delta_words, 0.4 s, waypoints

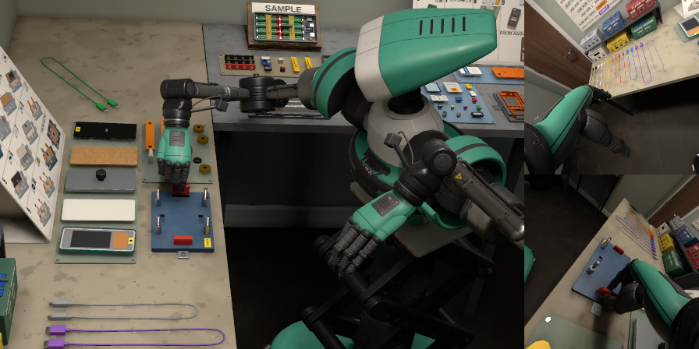R -72 1207 1629, 1 100 -4, 7 -4 -100, 0, tips 15 35 124, 16 56 125, 7 44 64, -10 42 58, -22 41 52. L 274 989 1174, -1 100 1, 88 0 47, 96, tips 15 12 123, 21 -106 124, 4 -106 125, -13 -107 122, -28 -104 102. Base. Camera 1247, 6 58 81, 100 -10 0

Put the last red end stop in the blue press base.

R right 1 down 3 near 1 tipaway 9 ccw 1 tipright 2t501506498i501494498m500500500r500500501l500500500 L right 0 B500500500
